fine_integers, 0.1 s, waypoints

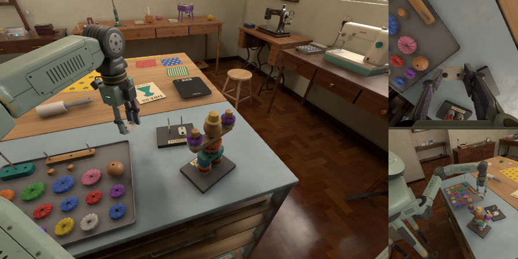R 740 -76 973, 0 0 -100, 67 -74 0, 46. Base. Camera 231 -40 1338, 67 -37 -64, -48 -88 0
74006,-7579,97299,-29303,-11257,-49,4621,0,0,0

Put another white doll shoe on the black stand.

73303,-15740,98469,-26831,-16328,-65,3653,3,2,-2
